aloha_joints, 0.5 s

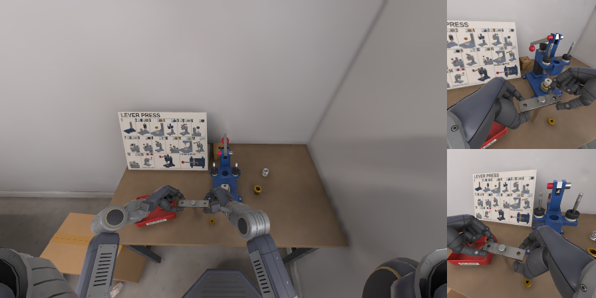R joints 34 -22 -54 108 8 -47 22, 376 66 136, 2 65 -76, 100 -3 0, 17, tips 14 25 124, 15 69 126, 6 45 62, -10 43 56, -22 42 51. L joints -33 -21 44 112 57 -62 -4, 379 160 139, 1 -63 -78, -100 1 -2, 12, tips 15 -28 124, 15 -63 126, 7 -45 63, -10 -43 56, -22 -42 51. Torso joints 653. Base. Head 0 49. Camera 110 1 752, 66 0 -75, 0 -100 0
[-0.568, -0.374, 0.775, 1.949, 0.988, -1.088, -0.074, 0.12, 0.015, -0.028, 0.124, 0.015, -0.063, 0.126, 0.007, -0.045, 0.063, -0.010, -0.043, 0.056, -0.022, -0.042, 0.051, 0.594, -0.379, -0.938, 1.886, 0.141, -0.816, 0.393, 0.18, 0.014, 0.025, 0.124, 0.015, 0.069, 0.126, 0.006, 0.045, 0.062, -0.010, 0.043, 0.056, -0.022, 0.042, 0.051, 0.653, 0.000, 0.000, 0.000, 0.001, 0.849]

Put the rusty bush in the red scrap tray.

[-0.568, -0.374, 0.778, 1.949, 0.989, -1.090, -0.075, 0.00, 0.017, -0.045, 0.119, 0.018, -0.045, 0.120, 0.007, -0.045, 0.063, -0.010, -0.043, 0.055, -0.022, -0.042, 0.051, 0.594, -0.379, -0.938, 1.886, 0.139, -0.817, 0.393, 0.25, 0.015, 0.019, 0.124, 0.015, 0.075, 0.126, 0.006, 0.043, 0.073, -0.010, 0.040, 0.065, -0.021, 0.039, 0.059, 0.653, 0.000, 0.000, 0.000, 0.001, 0.848]
